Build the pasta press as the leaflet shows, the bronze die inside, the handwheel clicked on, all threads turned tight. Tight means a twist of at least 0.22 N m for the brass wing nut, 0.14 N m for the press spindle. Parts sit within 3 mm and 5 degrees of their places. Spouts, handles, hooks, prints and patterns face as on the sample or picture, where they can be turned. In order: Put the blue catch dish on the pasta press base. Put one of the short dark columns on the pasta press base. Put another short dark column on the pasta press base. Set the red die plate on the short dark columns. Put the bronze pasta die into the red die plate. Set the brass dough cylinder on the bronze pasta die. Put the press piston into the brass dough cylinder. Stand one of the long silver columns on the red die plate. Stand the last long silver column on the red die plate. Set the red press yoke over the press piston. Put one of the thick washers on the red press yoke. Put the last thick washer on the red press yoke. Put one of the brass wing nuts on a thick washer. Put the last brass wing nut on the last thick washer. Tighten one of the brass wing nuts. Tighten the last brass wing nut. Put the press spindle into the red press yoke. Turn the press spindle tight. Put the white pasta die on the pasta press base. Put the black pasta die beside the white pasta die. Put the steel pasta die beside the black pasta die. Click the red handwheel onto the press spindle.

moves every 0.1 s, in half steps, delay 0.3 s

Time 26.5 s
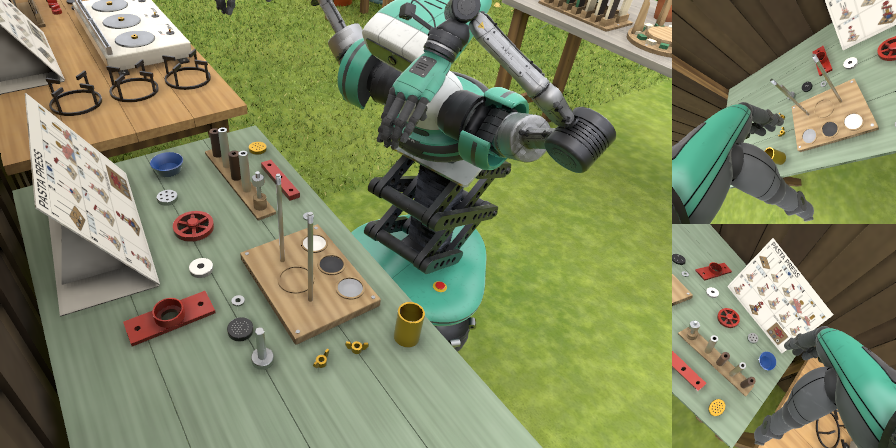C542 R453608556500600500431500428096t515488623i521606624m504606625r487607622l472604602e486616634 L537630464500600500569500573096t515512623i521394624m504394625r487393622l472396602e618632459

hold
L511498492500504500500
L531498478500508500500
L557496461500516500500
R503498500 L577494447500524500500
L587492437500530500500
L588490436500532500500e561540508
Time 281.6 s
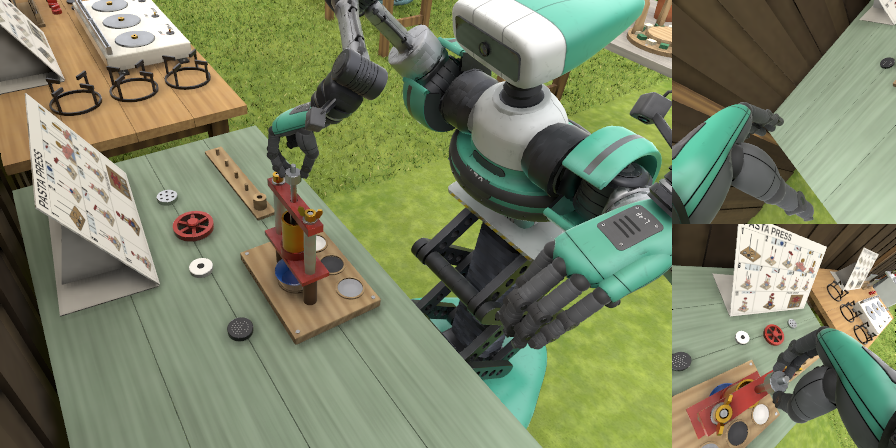C542 R486635433500600500412500547018t510530624i524563625m507562624r490543556l478542550e509582506 L562603335501600500597500525096t515512623i521394624m504394625r487393622l472396602e624627349

hold
Rt516526490i498484495m499490496
R497498491500500500500t506509498i499494499m500497499
R497498491500490500500t500499500i499500500m500501500
R496500493499458499500t500498500i499501500m501502500e495496532
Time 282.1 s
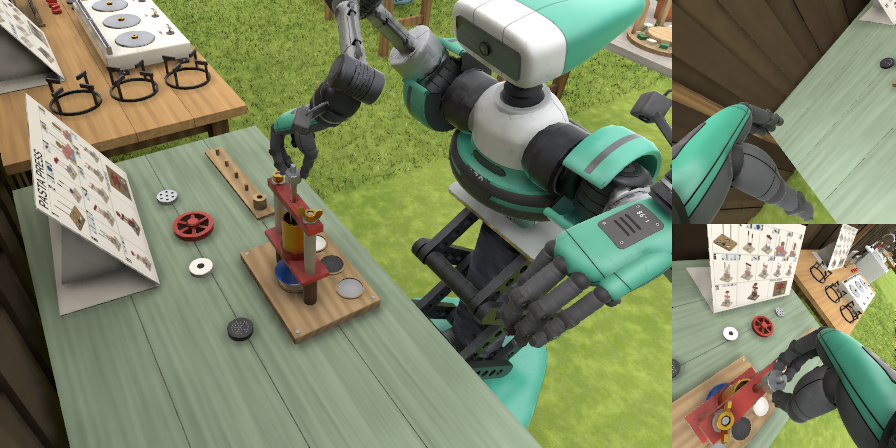C542 R486635434500600500419500558016t511530624i523564626m506559624r490543556l478542550e510582503 L562603335500600499597500525096t515512623i521394624m504394625r487393622l472396602e624627349

R496500493499422499500t500498500i500501499m501503500e487502566
R499500496499400499500t501498500i500502500m500502500e477514587
R500500497499392499500t506507500i500495499m500498500r500497510l501497509
R501498499499392499500t506520495i499488497m499491497r500497508l501497507e471540596
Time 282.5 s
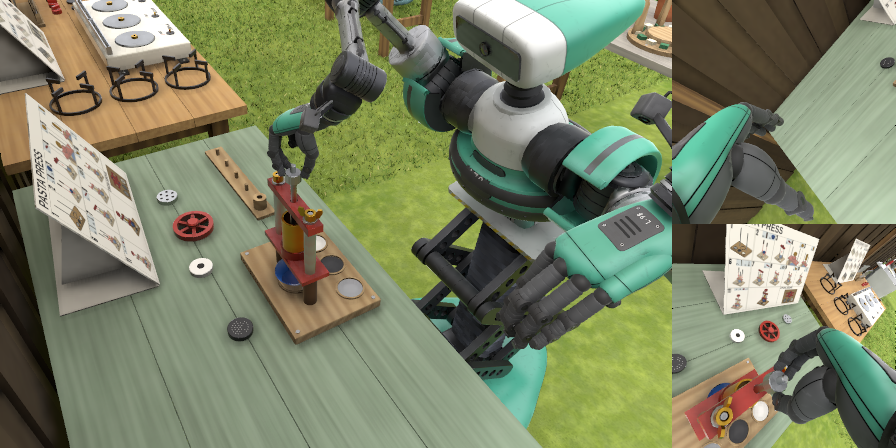C542 R486635433501600500410500543021t509527624i523566626m506562624r490543556l478542550e510582506 L562603335501600500597500525096t515512623i521394624m504394625r487393622l472396602e624627349

R501498499499398501500t506532489i498482494m499485494r500499504l501499504
R501498499499432501500t502528490i498486495m500487494r500500497l501501498
Rt498526490i498486495r500500497
Rt495529488i498484494m501488494r500500497l500500498
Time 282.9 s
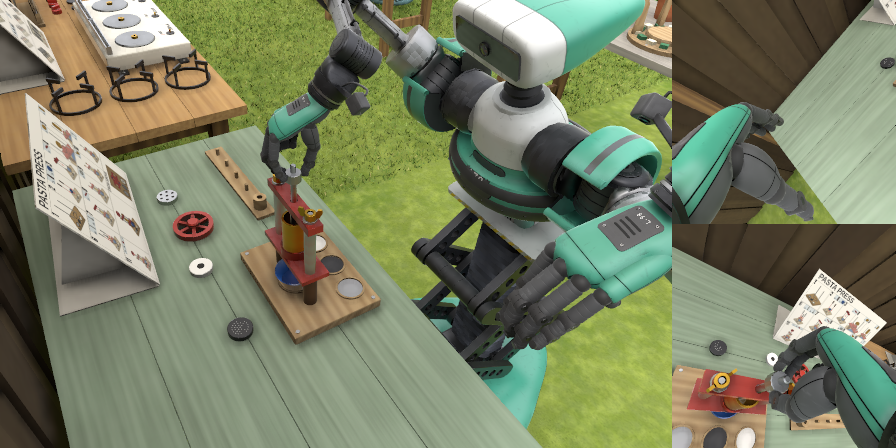C542 R486635433501600501404501471020t515528624i524564626m506563625r490540563l479539557e504587523 L562603335501600500597500525096t515512623i521394624m504394625r487393622l472396602e624627349

Rt494532486i498482493m500487493r500501497l500500498
Rt494534485i498481493m500486493l500500498
R501498496500504500500t494534485r500501498l500501498
R501498496500522500500t494534485i497482494r500501498
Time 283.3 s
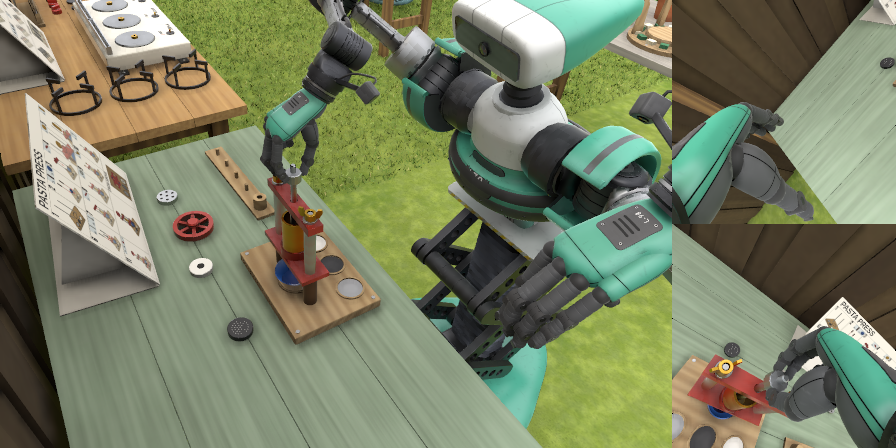C542 R486635433500600500412500452019t519529624i524564625m506562625r490541560l479540554e502592530 L562603335501600500597500525096t515512623i521394624m504394625r487393622l472396602e624627349

R501500496500540500500e512474469
R503500497500534500500t495534485i496483494r499501499l500501499
hold
Rt499533486i497484494m500483492
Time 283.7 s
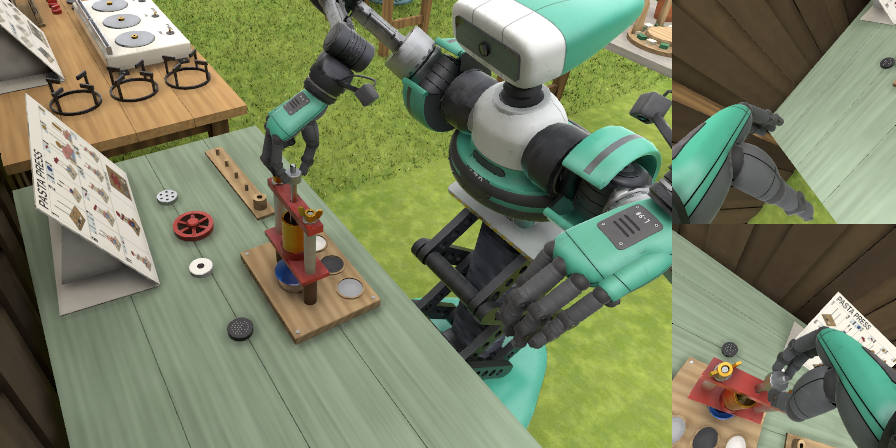C542 R486635433500600500408500460019t515529624i525563625m506562625r490542557l478541552e502591529 L562603335501600500597500525096t515512623i521394624m504394625r487393622l472396602e624627349

hold
R500498500
R500498500500514500500
R500500500500540500500
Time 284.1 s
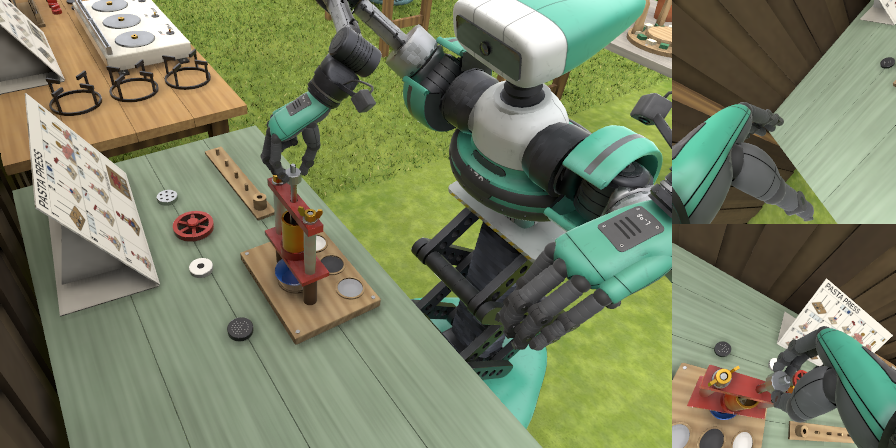C542 R486635433500600500404500471019t512530624i524563625m507564625r490542556l478542551e504588526 L562603335501600500597500525096t515512623i521394624m504394625r487393622l472396602e625626349

R500500500500546500500
R500500500500528500500
hold
Rt505531487i497487495m498481491
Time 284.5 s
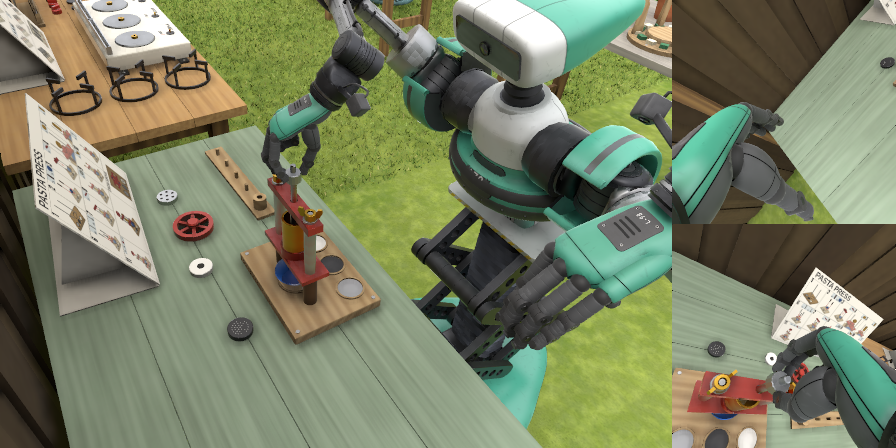C542 R486635432500600500401500487018t508530624i525562625m508564625r490542556l478542551e504587523 L562603335501600500597500525096t515512623i521394624m504394625r487393622l472396602e624626349

R500498503
Rt504524492i497490497m498485494
R500498503500498500500t501509498i499497499m499495498
R500500503500488500500t500499500i500501500m500501500
R500500503501456499500t500499500i500501500m501501500e491514540
R500500503501422499500t500499500i500502500m501502500
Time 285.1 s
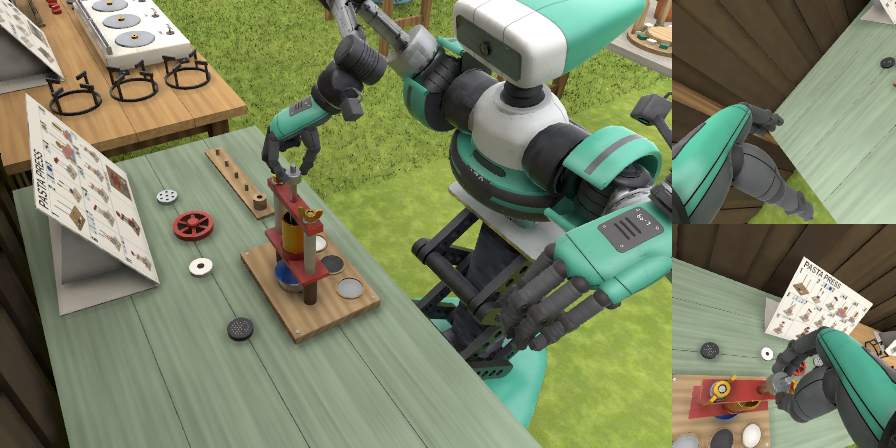C542 R486635432500600500400500495018t506530623i525561625m508564625r490542556l478542551e505586520 L562603335501600500597500525096t515512623i521394624m504394625r487393622l472396602e624626349

R500500503499400499500t500498500i500502500m500502500
R501500501499392499500t509507499i498497499m498497499r501498510l501497508e477560571
R500500500500390500500t510520495i497490497m498490497r501498507l501498506
R501498499500398500500t510532489i497483495m498484494r500499503l501499503
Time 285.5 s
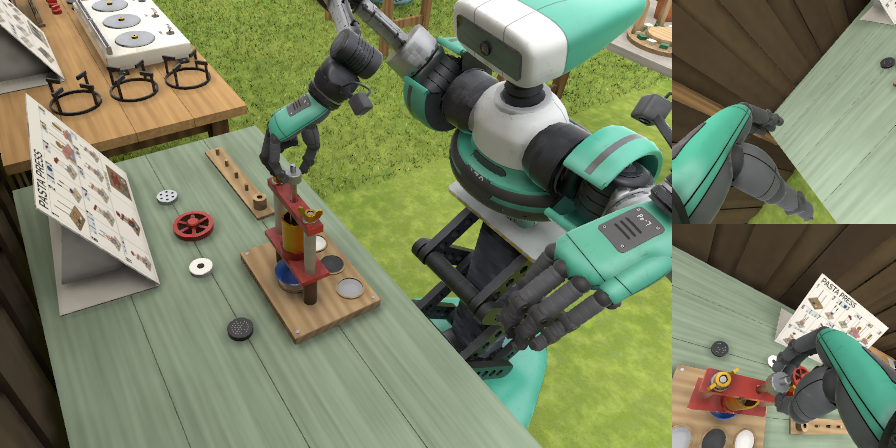C542 R486635433500600501405501468022t506528624i525564625m508566625r490542556l478542551e503588526 L562603335500600500597500525096t515512623i521394624m504394625r487393622l472396602e625626349

R501498499497434500500t506535485i497481493m499485493r500500497l501501498
R503498497497472500500t502532487i497482494m500489495
Rt500535485i497481493m500488495r500500497l500500498
Rt498534485r500500497l500500498
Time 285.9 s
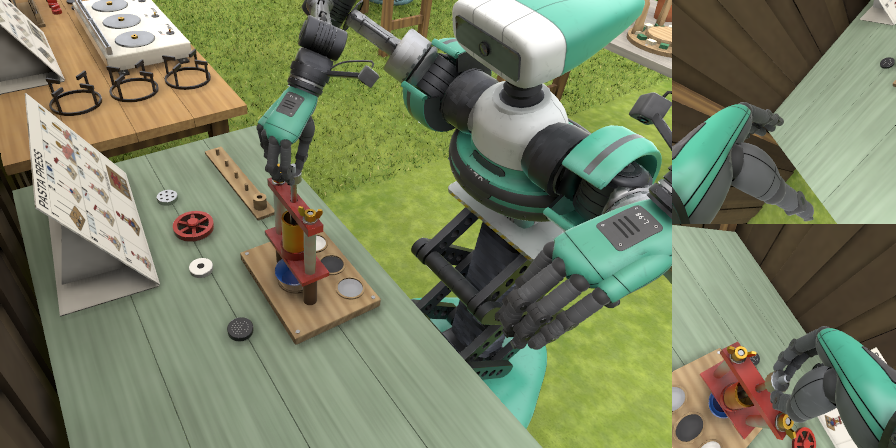C542 R486635433500600501451501413020t514529624i524565625m506563624r490541563l479539557e499601537 L561603335501600500597500525096t515512623i521394624m504394625r487393622l472396602e624627349

Rl500500498
R503498497500502500500t497534485r500501498l500501498
R503498497500522500500
R503498497500540500500t496534485r499501499l500501499e511472492
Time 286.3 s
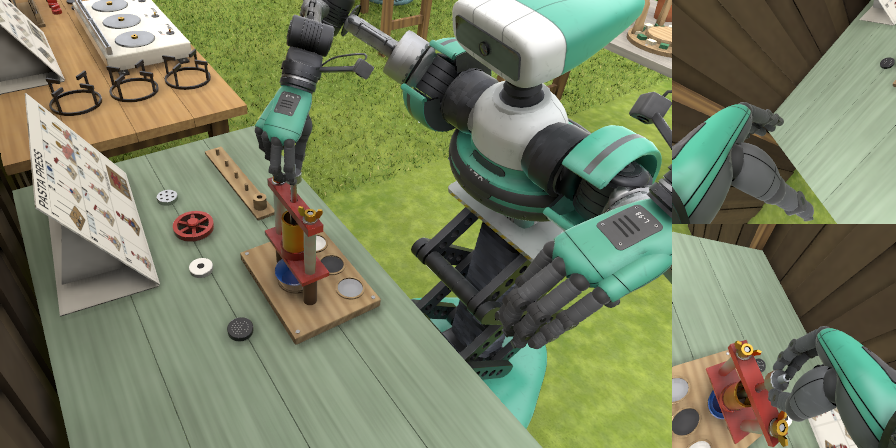C542 R485635433500600500462500408019t516530624i524564626m505563625r490541559l479540554e498603539 L561603335501600500597500525096t515512623i521394624m504394625r487393622l472396602e624626349

R501498496500534500500
Rt499533485i496483494m500487494r499501499l500501499
hold
hold
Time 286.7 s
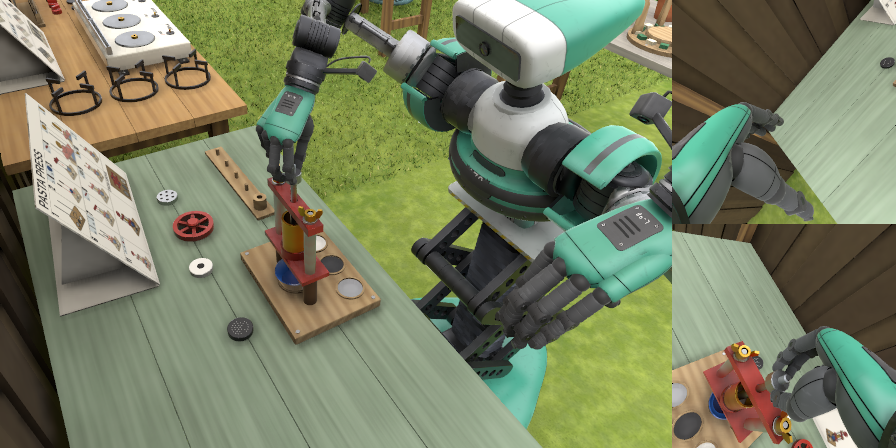C542 R486635433500600500450500414018t512530624i525563625m506563625r490541557l478541552e499601538 L562603335501600500597500525096t515512623i521394624m504394625r487393622l472396602e624626349

R499498499500528500500
R499498499500550500500t500533486r500501499
R499498499501542501500
R497498500501520501500
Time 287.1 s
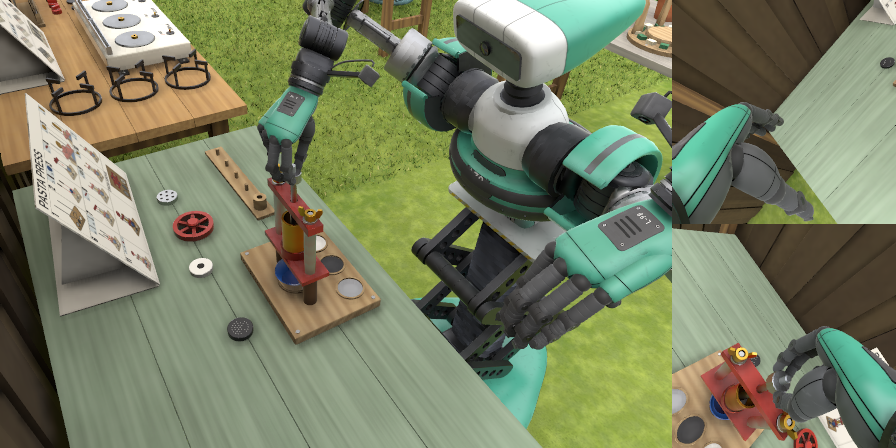C542 R486635433501600500444500417018t509530624i524563625m505564625r490542556l478542551e500599537 L562603335501600500597500525096t515512623i521394624m504394625r487393622l472396602e624626349

hold
Rt508531487m500485493
hold
R497498503500498500500t504516495i499492497m500492497
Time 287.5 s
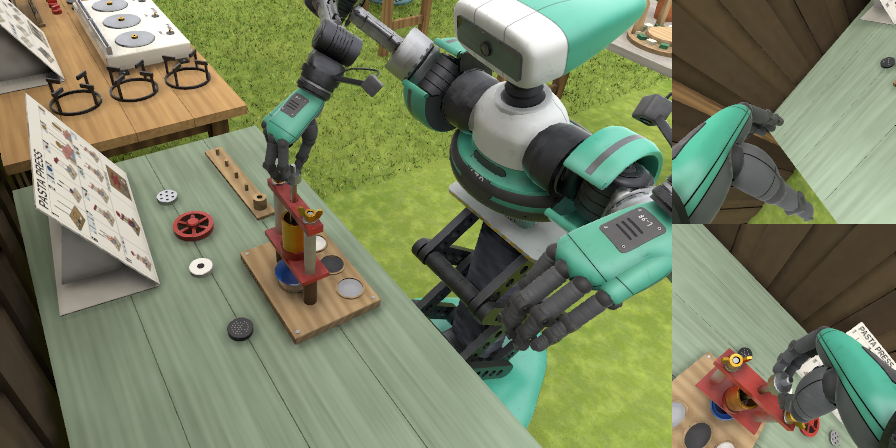C542 R486635432501600500426500433017t503531623i524561625m506565625r490543556l478542551e501596534 L562603335500600500597500525096t515512623i521394624m504394625r487393622l472396602e624626349

R497498503500496500500t499500500i500500501m499500500
R497498503500474500500t500499500i500501500m499501500
R499498501503440500500t500499500i499502500m500502500e491528523
R499500501501410499500t500499500i499502499m500502500
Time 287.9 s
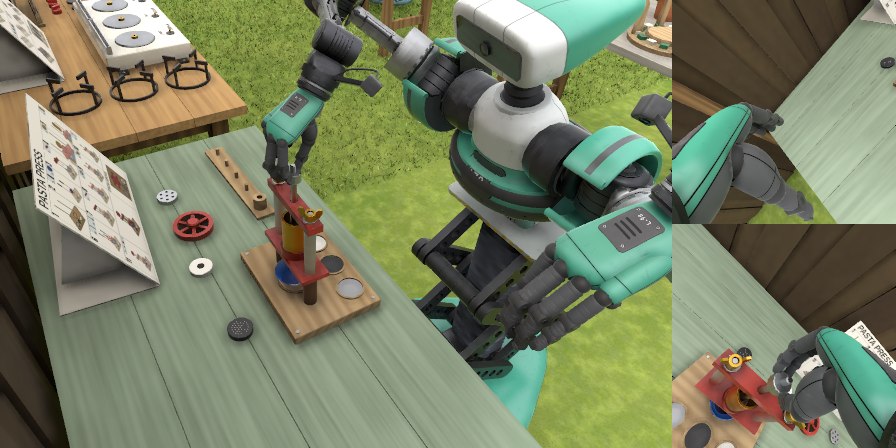C542 R486635432501600500426500433017t503531623i524561625m507565625r490543556l478542551e501596534 L562603335500600500597500525096t515512623i521394624m504394625r487393622l472396602e624626349

R500500500500396500500t500498499i500502499m500503500
R499500501499392499500t513500502i500499500m500496500r500497510l501497509e476546493
R501500501500390500500i500501501
R503498500499412499500t510499501i500501500
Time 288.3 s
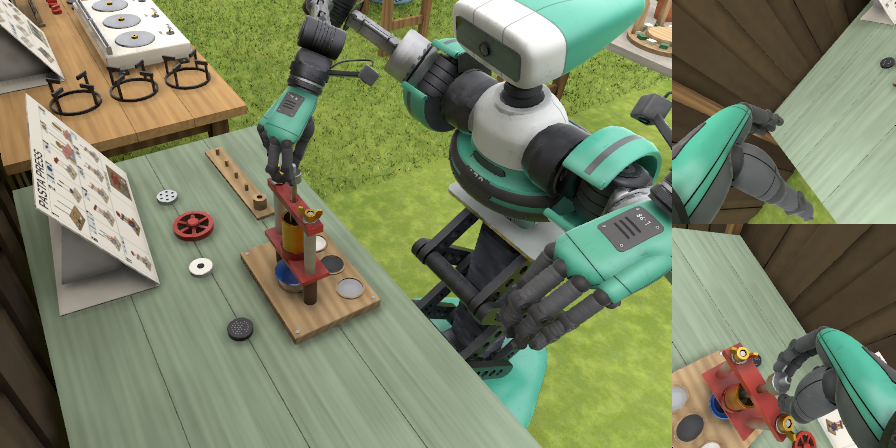C542 R486635433501600501454501411022t502529623i524565625m506567625r490543556l478542551e499601538 L562603335501600500597500525096t515512623i521394624m504394625r487393622l472396602e624627349

R503500500499452499500t503502500i500499500m501500500
Rt501516496i499492498m500495498r500501499l500500499
Rt501529490i498486496m500490495r500500497l501500497
Rt503537485i498483494m499485493
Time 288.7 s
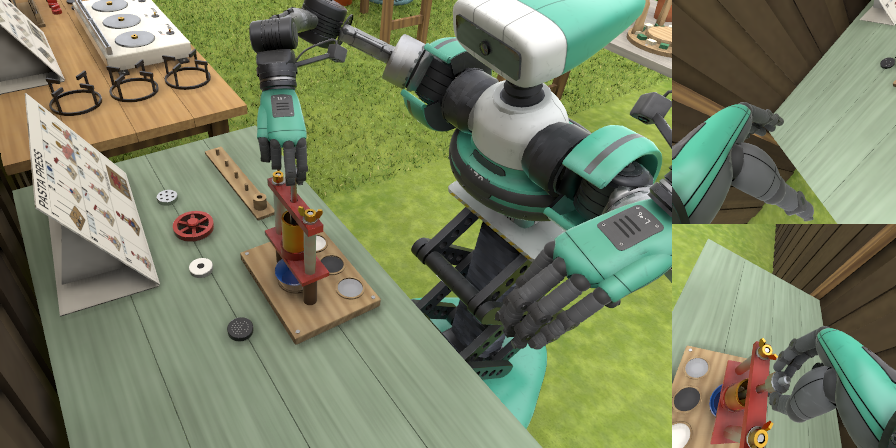C542 R486635433500600501523500403024t514526625i524566626m506564625r490540565l479539559e494609534 L562603335501600500597500525096t515512623i521394624m504394625r487393622l472396602e625626349

Rt503535485m499485493r500500497l501501497
R501498499500514500500m499484493r500500497
R501498499501536501500l501500498
R501498499500540503500t503534485r500501497l500500498e513482521
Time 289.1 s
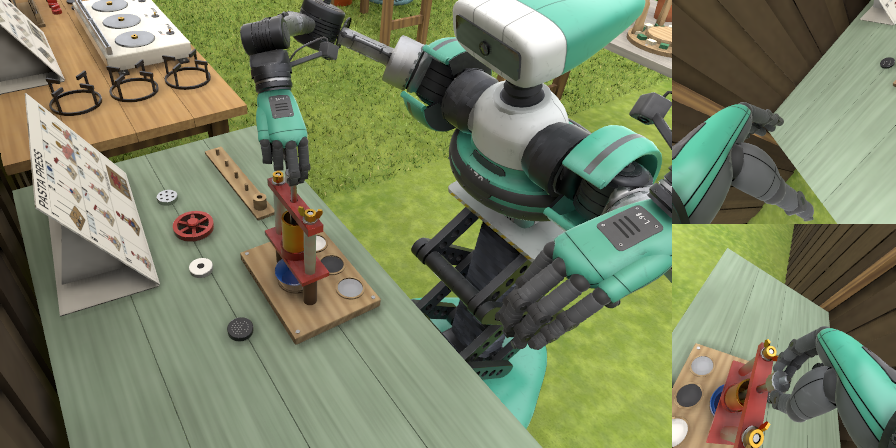C542 R486635433501600500529500404020t513529624i524563625m506564625r490540563l479539557e493610533 L562603335501600500597500525096t515512623i521394624m504394625r487393622l472396602e624626349

R500498497499524501500
Rt507534486i496486495r500501497l500500498
hold
Rr500501498l500501498
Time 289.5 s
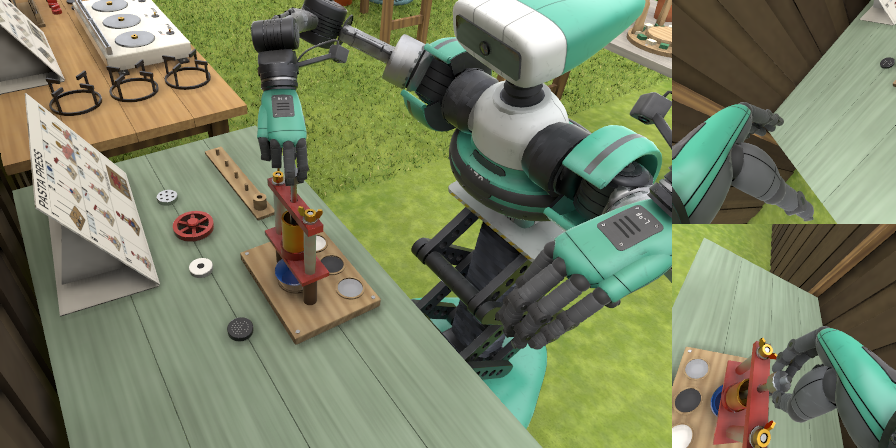C542 R486635433500600501512501401018t510530624i525562625m505564625r490540560l479539555e495608535 L562603335501600500597500525096t515512623i521394624m504394625r487393622l472396602e624626349

R497500497500506500500
R497500497500528500500
R497500497501548501500r500501499l500501499
R496500499500540503500
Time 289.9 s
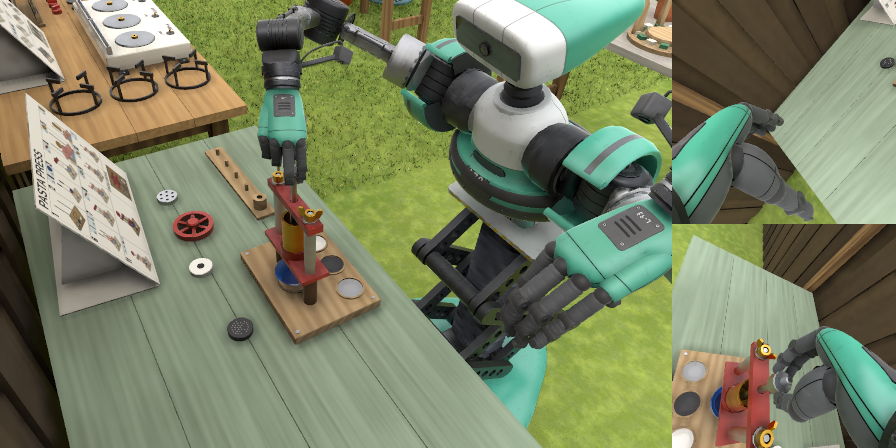C542 R486635433501600500509500400018t509530624i524562625m505564625r490541557l478540552e495608536 L562603335500600500597500525096t515512623i521394624m504394625r487393622l472396602e624627349

R493498499499520501500t512534486m500482492l500501499
R493498499
Rt515534486i498489496
hold
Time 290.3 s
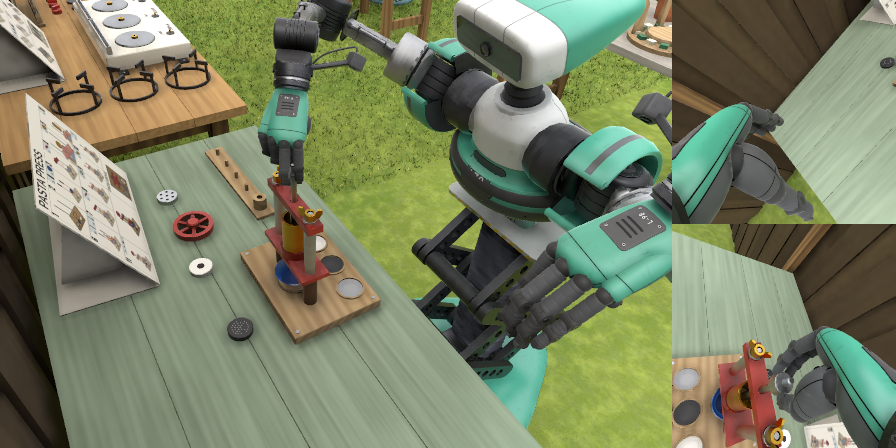C542 R487635433500600500486500401017t504530623i524560624m505565625r490542556l478541551e496606538 L562603335500600500597500525096t515512623i521394624m504394625r487393622l472396602e624627349

R493498499501496501500t508518495i499494498m500491497
R494500500501484501500t499500500i499500500m500499500
R494500500500482500500t499499500i499501500m500501500
R494500500500490500500t499499500i499502500m500502500
